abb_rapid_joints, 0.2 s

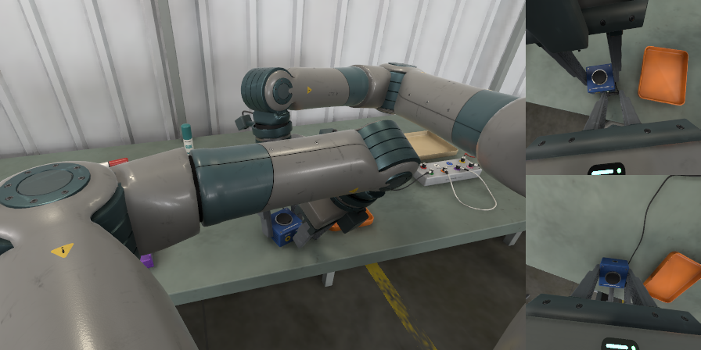R joints 78 55 -73 124 -80 99 97, 445 -254 24, -19 10 -98, -45 -89 0, 60. L joints 90 -17 -93 112 -117 93 103, 389 -251 19, 39 -19 -90, -44 -90 0, 28. Torso joints 606. Camera 242 154 448, 43 -71 -56, -86 -52 0
T_ROB_R: MoveAbsJ [77.6,54.9,-72.7,124.4,-79.6,98.6,97.3], vmax, fine, tool0;
T_ROB_R: g_MoveTo 59.5;
T_ROB_L: MoveAbsJ [89.7,-16.9,-92.6,111.9,-116.6,93.4,102.6], vmax, fine, tool0;
T_ROB_L: g_MoveTo 27.9;
Set_torso [605.7];

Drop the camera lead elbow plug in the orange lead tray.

T_ROB_R: MoveAbsJ [77.6,55.0,-72.7,124.2,-79.8,98.7,96.9], vmax, fine, tool0;
T_ROB_R: g_MoveTo 48.3;
T_ROB_L: MoveAbsJ [89.7,-17.2,-92.5,113.7,-116.0,94.5,104.5], vmax, fine, tool0;
T_ROB_L: g_MoveTo 17.0;
